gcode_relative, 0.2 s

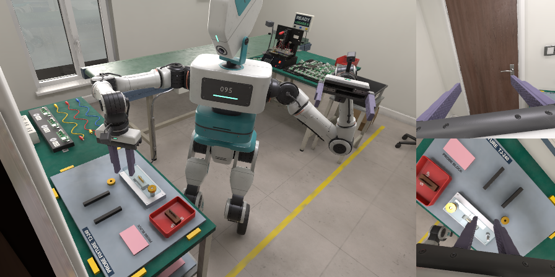R 503 -274 111, 0 0 -100, 2 -100 0, 42. L 371 363 405, 98 -20 -7, -20 -98 2, 128. Base. Camera 1069 112 716, -80 -15 -58, -23 97 7

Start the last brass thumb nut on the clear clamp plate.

T1 G91 G1 X-4.8 Y-30.4 Z-0.9 A-0.1 B0.1 C22.8 S41.9
